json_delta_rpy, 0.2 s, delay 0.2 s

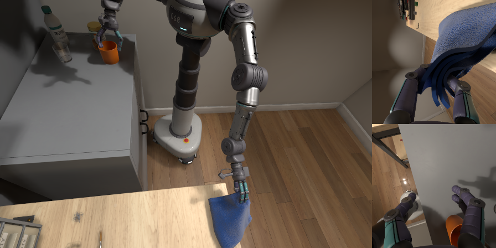R 341 -144 1069, 43 20 -88, 54 -84 7, 53, tips 0 -33 96, 8 31 97, -8 32 97. L 428 532 887, 61 68 -42, -25 -33 -91, 3, tips 0 11 97, 8 -3 97, -8 -3 97. Camera 676 415 1480, -50 -28 -82, -61 79 10

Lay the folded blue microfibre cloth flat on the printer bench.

{"left": {"position": {"x": -2.9, "y": -11.4, "z": -10.5}, "rotation": {"roll": 1.4, "pitch": -1.7, "yaw": 0.5}, "grip": 0.00}}
